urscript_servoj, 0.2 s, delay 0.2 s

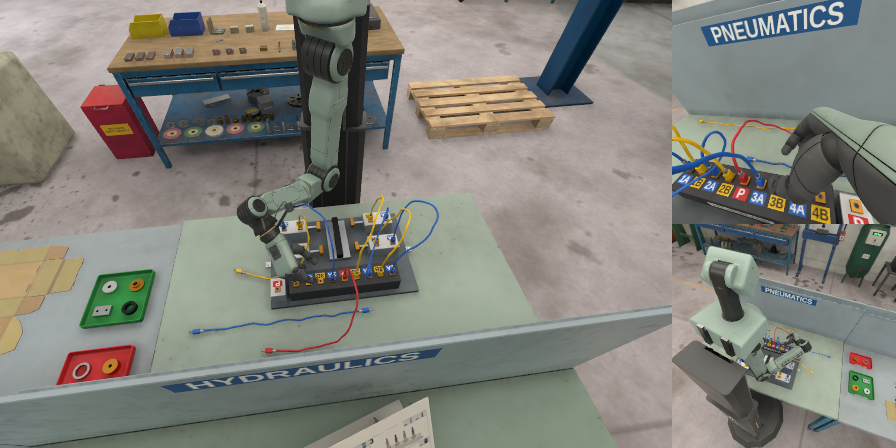R joints 34 1 113 51 -101 -9, 481 -29 171, -12 65 -75, 99 12 -6, 23, tips 20 27 148, 20 87 150, 8 52 85, -13 49 76. Torso joints 744. Base. Camera 973 75 1033, -62 -4 -79, -5 100 -1
servoj([0.5916, 0.0168, 1.9796, 0.8963, -1.7568, -0.1598])
rq_move(203)
set_thumb([0.020, 0.027, 0.148])
set_index([0.020, 0.087, 0.150])
set_middle([0.008, 0.052, 0.085])
set_ring([-0.013, 0.049, 0.076])
set_torso([0.744])
set_base([0.000, 0.000, 0.0000])

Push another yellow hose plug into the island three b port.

servoj([0.6124, 0.0458, 2.2015, 0.5909, -1.8011, -0.2161])
rq_move(184)
set_thumb([0.019, 0.021, 0.148])
set_index([0.019, 0.092, 0.150])
set_middle([0.008, 0.052, 0.089])
set_ring([-0.013, 0.048, 0.079])
